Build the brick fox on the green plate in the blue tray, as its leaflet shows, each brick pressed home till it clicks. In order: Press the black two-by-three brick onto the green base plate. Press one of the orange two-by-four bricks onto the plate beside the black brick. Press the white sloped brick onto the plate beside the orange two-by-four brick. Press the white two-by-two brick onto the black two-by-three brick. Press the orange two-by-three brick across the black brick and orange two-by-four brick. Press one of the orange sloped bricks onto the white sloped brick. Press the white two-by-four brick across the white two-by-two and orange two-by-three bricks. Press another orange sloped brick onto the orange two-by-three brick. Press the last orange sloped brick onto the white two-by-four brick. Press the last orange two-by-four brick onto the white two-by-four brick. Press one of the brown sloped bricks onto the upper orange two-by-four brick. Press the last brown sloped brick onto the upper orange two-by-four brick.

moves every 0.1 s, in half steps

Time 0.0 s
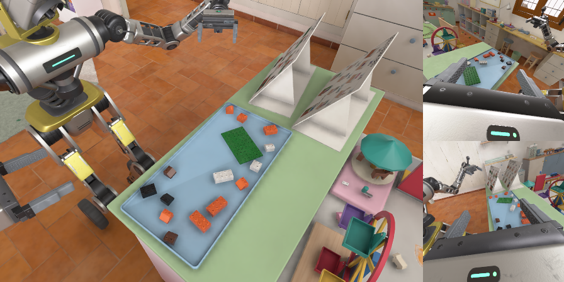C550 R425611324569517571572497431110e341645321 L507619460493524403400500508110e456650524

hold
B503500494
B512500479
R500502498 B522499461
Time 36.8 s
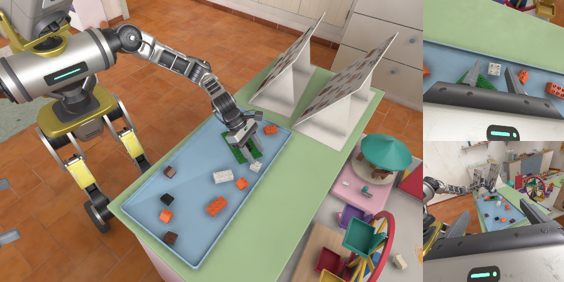C550 R412612304582517555556497417110e330646317 L542682381553577464443500418052e490657469

L510522478
L504518494500498500500
L500510500
hold
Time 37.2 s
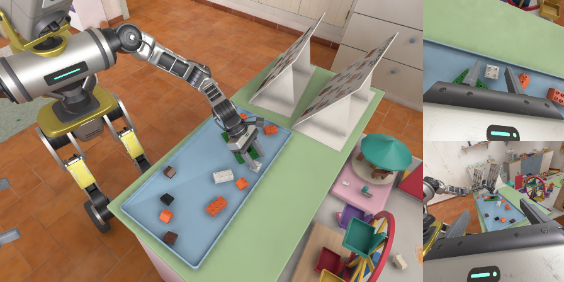C550 R412611304582517555556497417110e330646317 L543686379554577465445500416052e490659465

hold
hold
L498516500
L498534500
L498534500
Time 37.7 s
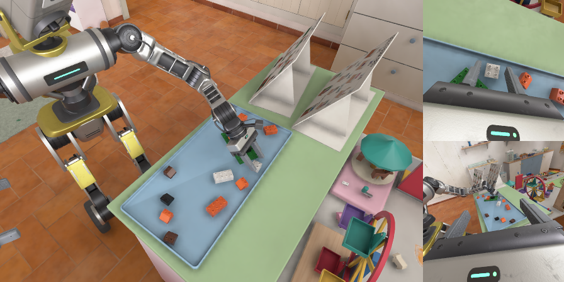C550 R412611304582517555556497417110e330646317 L542689379554577465445500416052e489661465

L498522500
L500510500
hold
L500500498
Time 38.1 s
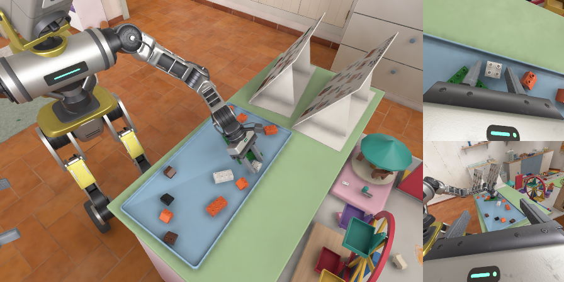C550 R412611304582517555556497417110e330646317 L542692379554577465445500416052e488661465

hold
L500500500
hold
L500500500500500500460
L500500500500500500460
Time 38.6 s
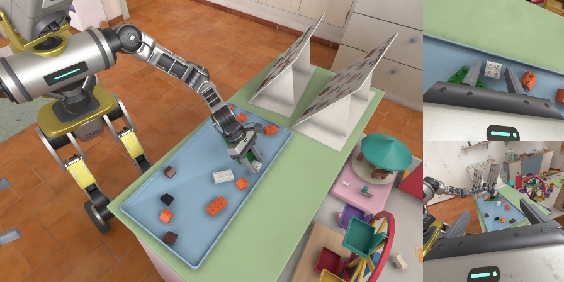C550 R412611304582517555556497417110e330646317 L542692379554577465445500416043e488661465

L500500500500500500460
L500500500500500500490
L500486502500498500490
L498462504500496500490
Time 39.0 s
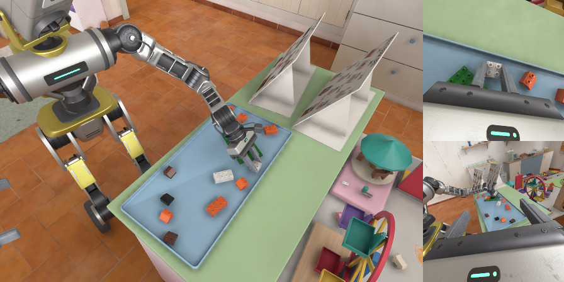C550 R412611304582517555556497417110e330646317 L542691379554577465446500416030e488661465

L498452510500486500500
L496464520500472500500
L492478526500464500500e508490494
L490484528500460500500e516478498
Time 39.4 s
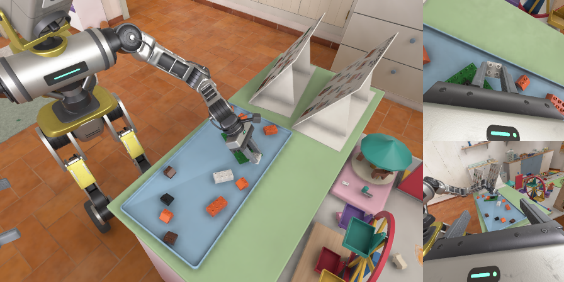C550 R412611304582517555556497417110e330646317 L541683383559577475461500408030e490659464

L492486530500460500500e520474496
L492488528500462500500e520474494
L492490528500462500500e520474490
L490490528500462500500e520474488
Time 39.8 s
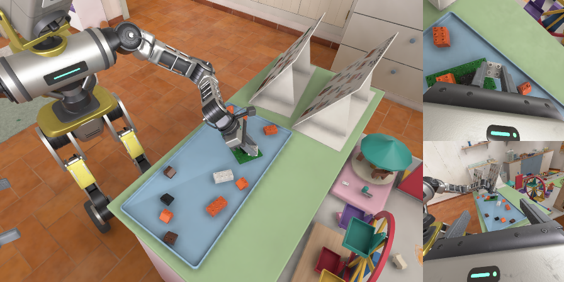C550 R412611304582517555556497417110e330646317 L539681389564576493490499401030e494654463

L488490528500462502500e520472486
L490490528500460502500e518474484
L488492528500460500500e516474484
L488494528502462500500e514476484
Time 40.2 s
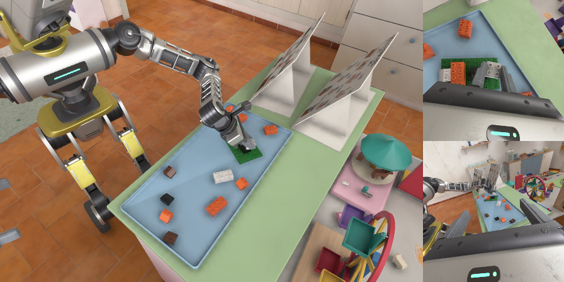C550 R412611304582517555556497417110e330646317 L537679395563577512519499402030e498648460

L490498524500466500500e512478486
L492502520500472500500e510482490
L494506514500482500500e506488494
L496514506e504492498
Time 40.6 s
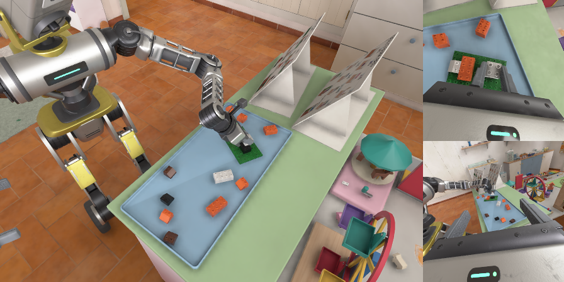C550 R412612304582517555556497417110e330646317 L535679400559576525539500408030e500644458

L498516500e502494502
L500514498500500502500e502494500
L502510498e504492500
L500506500e504492502
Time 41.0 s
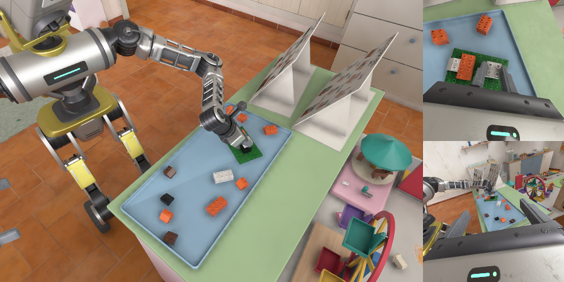C550 R412612304582517555556497417110e330646317 L535682400559577525540500408030e500643458

L500504500e504492502
L500502500e504490502
L500502500e504490502
Le504490500
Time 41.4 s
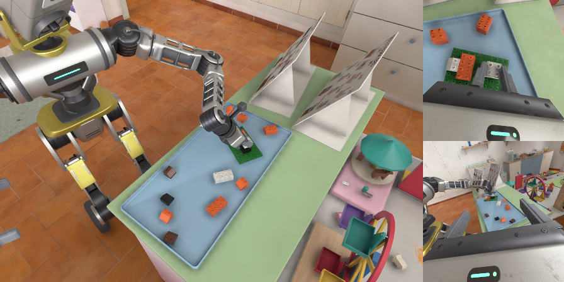C550 R412611304582517555556497417110e330646317 L535682400559577525540500408030e501641458

hold
hold
hold
L500506500
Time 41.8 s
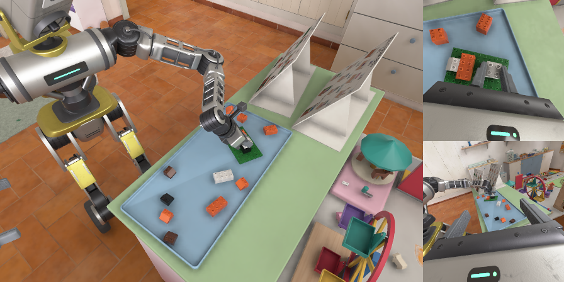C550 R412611304582517555556497417110e330646317 L535682400559577525540500408030e502640458

L498512500e502494500
L498512500e504490500
L500508500e504490500
L500508500e502492500
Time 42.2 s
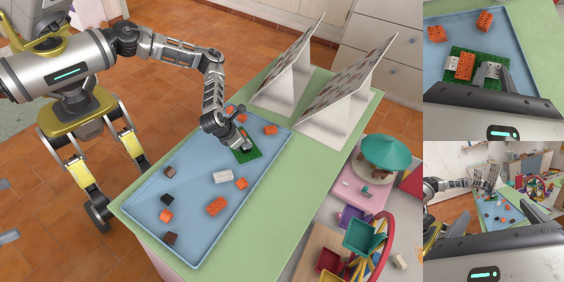C550 R412611304582517555556497417110e330646317 L535685400559577525540500408030e502639458

L500508500e502492500
L500512502e502494500
L498522502500500504500e502496502
L498532504502502506500
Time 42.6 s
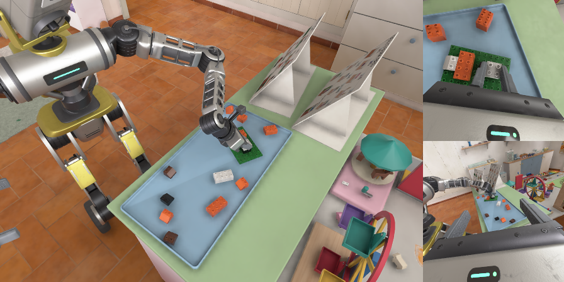C550 R412611304582516555556497417110e330646317 L535686400559577525540500408030e503637458

L498536506502502508500
L498538506
L498536506
L498522504500500504500
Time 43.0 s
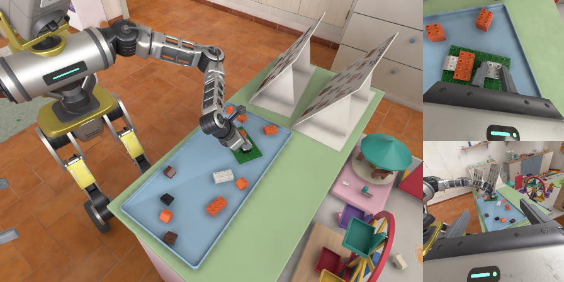C550 R411611304582516555556497417110e330646317 L535686400559577525540500408030e503637458

L500510502500500502500e502494500
L500506500
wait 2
L500500500500500500500
hold
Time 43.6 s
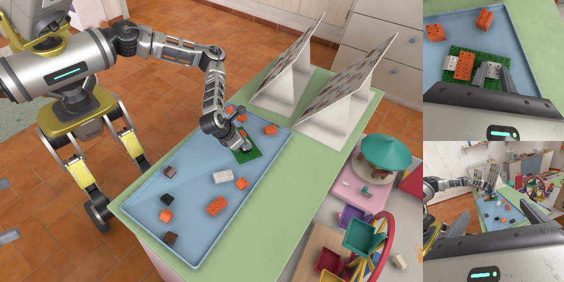C550 R412611304582517555556497417110e330646317 L535686400559577525540500408030e503636457

hold
hold
L500500500500500500522
hold
hold
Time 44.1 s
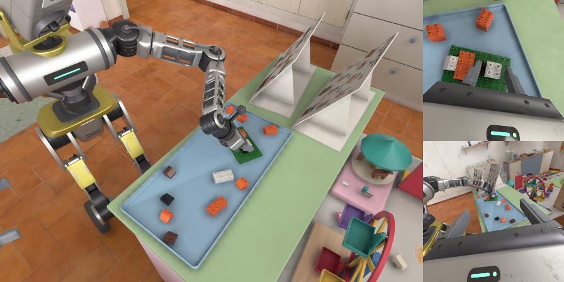C550 R412611304582517555556497417110e330646317 L535686400559577525540500408052e503636457

hold
L502492502
L506468504
L518452516500504500500e508466522
L542464538500510500500e506456548
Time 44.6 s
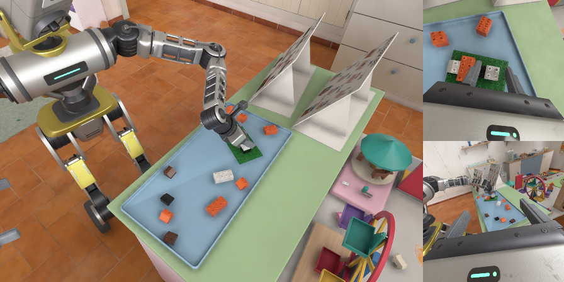C550 R412612304582517555556497417110e330646317 L536680401559577525538500408052e504632460

L562484555500514500500
L571498561500514500500
L571506563500516500500
L571514561500516500500
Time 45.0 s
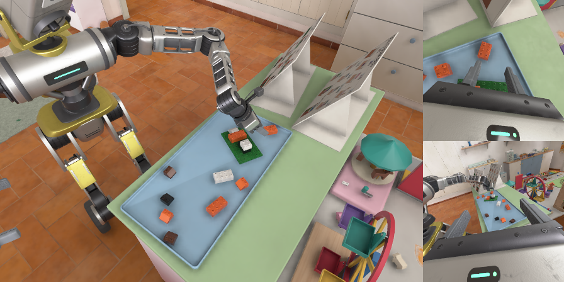C550 R412611304582517555556497417110e330646317 L551679414561577518528500404052e503626474

L564520555500514498500
L548526542500510498500
L528526528500506500500
L512522512
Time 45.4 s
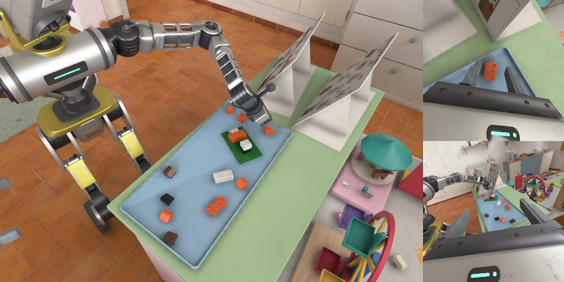C550 R412611304582517555556497417110e330646317 L562684423563577513521500402052e501625481

L504516502
hold
hold
hold
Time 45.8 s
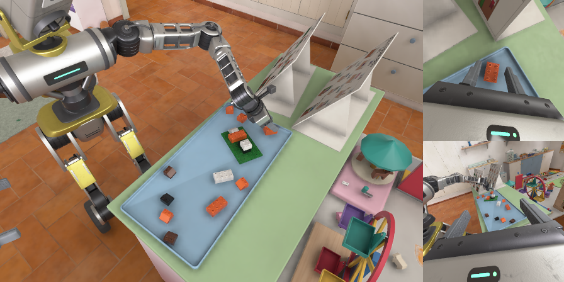C550 R412611304582517555556497417110e330646317 L562686423563577513521500402052e501625480

L498520498
L496538498500502500500
L498538500
L500524500
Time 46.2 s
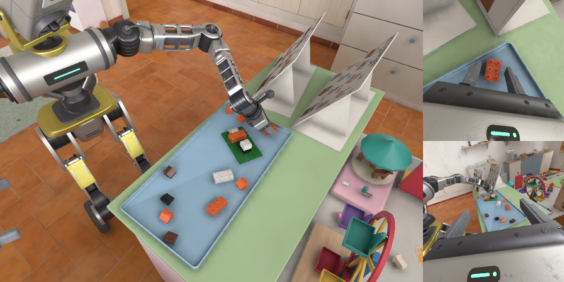C550 R412611304582517555556497417110e330646317 L562691423563577513520500402052e501627480

hold
hold
hold
L500500500500500500460
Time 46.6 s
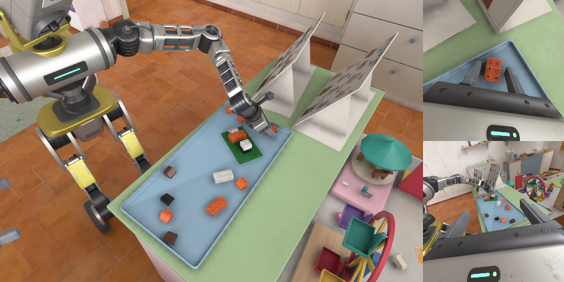C550 R412611304582517555556497417110e330646317 L562693423563577513520500402052e501628479

L500500500500500500460
L500500500500500500460
L500500500500500500490
L498486500500502500490
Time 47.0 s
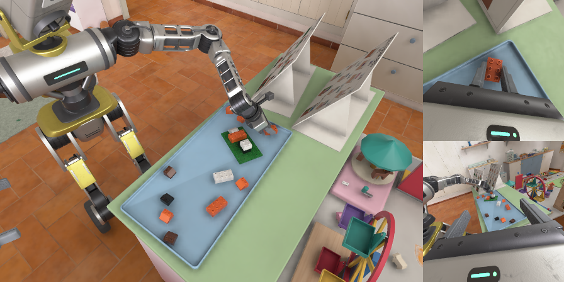C550 R412611304582517555556497417110e330646317 L562693423563577513519500402030e501628479

L496460498500504500490
L490450494500512500500
L480460488500526500500
L476474486500536500500
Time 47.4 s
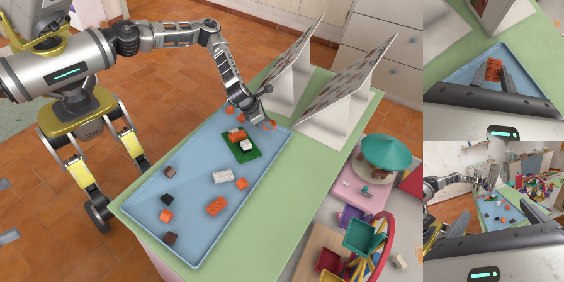C550 R412611304582517555556497417110e330646317 L559684421564576504506500400030e500624484

L474482484500538500500
L472484484500536500500
L472486484500536500500
L472486484500538500500
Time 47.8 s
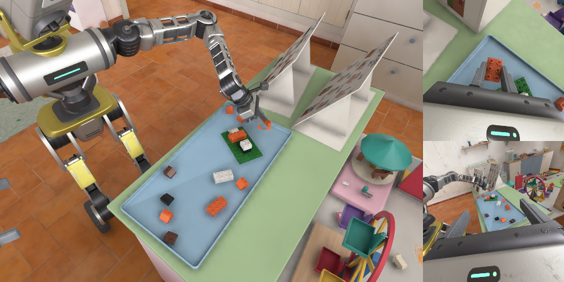C550 R412611304582517555556497417110e330646317 L553680418563576486478500402030e496620491

L470488484500538500500
L470488484500536500500
L470490484500536500500
L470490484500538500500
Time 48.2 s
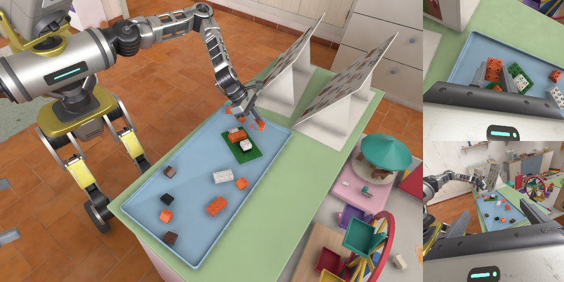C550 R412611304582517555556497417110e330646317 L546678415557576469452501412030e493616497

L470490486500538500500
L470490486500536502500
L470490486498536502500
L468492486500536500500
